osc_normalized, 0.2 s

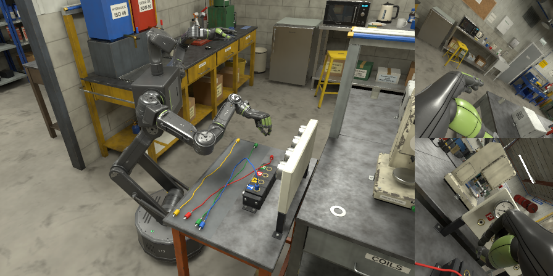R 589 -128 195, 39 -39 -83, 87 -14 47, 0, tips 15 40 123, 17 53 124, 7 44 66, -10 42 59, -22 41 54. L 353 388 525, 97 -14 -21, -14 -99 1, 96, tips 15 12 123, 21 -106 124, 4 -106 125, -13 -107 122, -28 -104 102. Base. Camera 570 -1361 947, -18 82 -54, 98 20 -3

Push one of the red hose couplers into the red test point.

[0.037, -0.259, 0.001, -0.294, 0.051, -0.058, 1.00, -0.005, -0.014, 0.010, -0.006, 0.017, 0.008, -0.006, -0.011, 0.041, 0.001, -0.008, 0.033, -0.002, -0.005, 0.029, 0.001, 0.002, -0.001, 0.000, 0.000, 0.000, -1.00, 0.000, 0.000, 0.000, 0.000, 0.000, 0.000, 0.000, 0.000, 0.000, 0.000, 0.000, 0.000, 0.000, 0.000, 0.000, 0.000, 0.000, 0.000]
